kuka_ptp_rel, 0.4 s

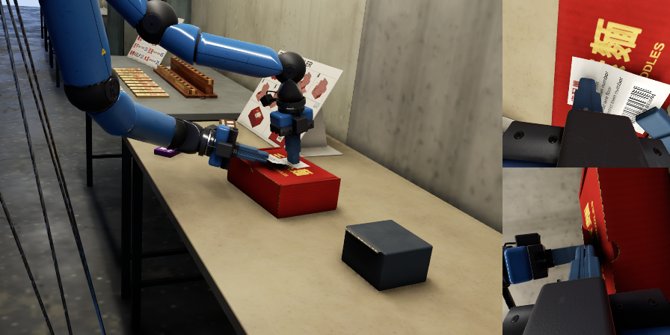R joints -45 12 56 91 64 13, 561 -12 101, 92 -34 -18, -20 -4 -98, 0. L joints -23 41 42 -6 -74 -57, 645 -5 93, 17 3 -99, -97 -15 -17, 0. Torso joints 777. Base. Camera 66 -1172 503, 35 88 -32, 93 -35 8

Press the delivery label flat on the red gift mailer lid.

R: GRIP(14.4)
L: PTP_REL {A1 0.03, A2 0.58, A3 -1.52, A4 -0.01, A5 0.90, A6 0.06}
L: GRIP(0.1)
